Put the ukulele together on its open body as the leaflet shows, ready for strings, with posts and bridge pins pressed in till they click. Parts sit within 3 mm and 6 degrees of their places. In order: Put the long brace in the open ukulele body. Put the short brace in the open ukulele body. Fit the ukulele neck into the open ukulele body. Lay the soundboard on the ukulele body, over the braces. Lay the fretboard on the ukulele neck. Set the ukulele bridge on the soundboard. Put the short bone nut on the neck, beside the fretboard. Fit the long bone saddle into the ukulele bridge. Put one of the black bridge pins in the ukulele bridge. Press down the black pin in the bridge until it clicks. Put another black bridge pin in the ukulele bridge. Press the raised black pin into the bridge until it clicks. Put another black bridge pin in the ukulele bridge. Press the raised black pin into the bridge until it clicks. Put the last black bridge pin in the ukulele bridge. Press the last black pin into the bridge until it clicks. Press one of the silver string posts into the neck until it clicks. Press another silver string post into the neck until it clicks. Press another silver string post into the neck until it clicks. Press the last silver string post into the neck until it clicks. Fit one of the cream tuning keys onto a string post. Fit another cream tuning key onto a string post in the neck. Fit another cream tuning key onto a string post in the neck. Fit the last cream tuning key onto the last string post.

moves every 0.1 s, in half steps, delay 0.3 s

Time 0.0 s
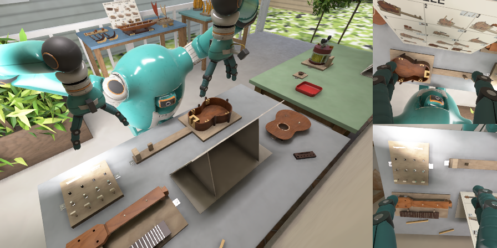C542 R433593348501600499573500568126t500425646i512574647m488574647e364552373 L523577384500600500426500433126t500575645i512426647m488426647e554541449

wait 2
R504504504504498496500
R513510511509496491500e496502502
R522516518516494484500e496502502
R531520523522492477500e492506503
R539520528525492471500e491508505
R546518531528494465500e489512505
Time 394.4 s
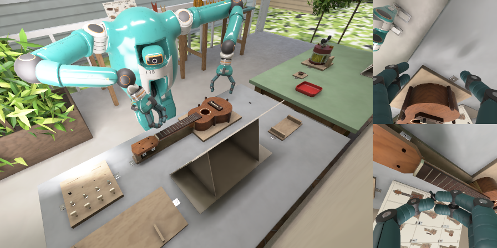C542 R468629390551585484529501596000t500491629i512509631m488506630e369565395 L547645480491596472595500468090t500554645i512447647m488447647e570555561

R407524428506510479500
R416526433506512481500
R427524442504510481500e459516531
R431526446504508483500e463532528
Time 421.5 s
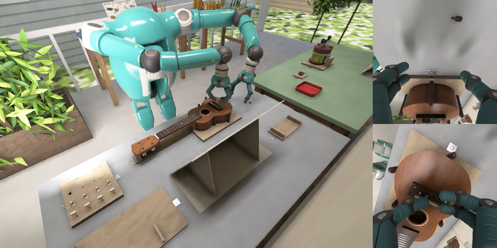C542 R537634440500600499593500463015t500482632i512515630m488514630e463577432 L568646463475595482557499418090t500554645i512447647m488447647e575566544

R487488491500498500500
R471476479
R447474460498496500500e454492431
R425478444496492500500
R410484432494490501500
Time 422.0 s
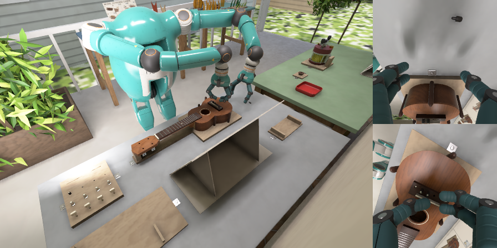C542 R536633440500600499593500463013t500484630i512515630m488514630e462577430 L568646463475595482557499418090t500554645i512447647m488447647e574566544

R403492429494492501500
R399500427496492500500
R399502425496492502500
R401504425494492503500e401498447
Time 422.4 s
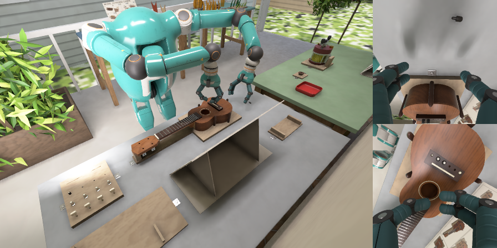C542 R521628428501600496595498468013t500485630i512515630m488514630e448576413 L568646463475595482557499418090t500554645i512447647m488447647e575566544

R401506427494492503500e398494455
R401508427496492502500
R401508427496492502500
R401510427496494502500
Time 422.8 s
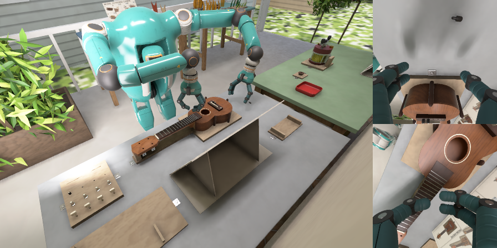C542 R499628412501600491596496474013t500485630i512515630m488514630e426577399 L568646463475595482557499418090t500554645i512447647m488447647e575566544

R401512427496494500500
R401512427496494500500
R401512427496494502500
R401512427494492503500e404480507
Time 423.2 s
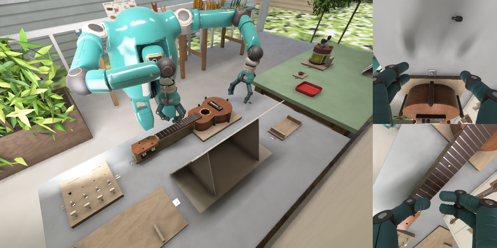C542 R477629396501599488598497479013t500485630i512515630m488514630e403577392 L568646463475595482557499418090t500554645i512447647m488447647e574566544

R401514427494492501500
R401514427496494500500
R401514427496494502500
R403516427494494503500
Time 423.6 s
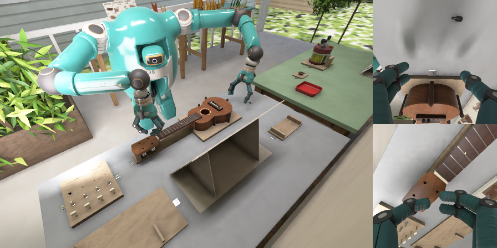C542 R455632379501599484599497485013t500485630i512515630m488514630e380574393 L568646463475595482557499418090t500554645i512447647m488447647e575566544

R403518427494494501500
R401518429494492501500
R401518429494492503500
R403520427494492503500e462484520
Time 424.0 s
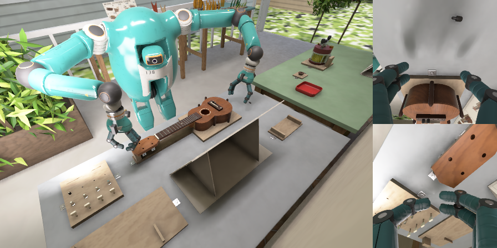C542 R433635363501598481599497490013t500485630i512515630m488514630e362571397 L568646463475595482557499418090t500554645i512447647m488447647e575566544

R403524427494492501500
R405528430494492501500
R410532434492492503500
R423536444492494503500
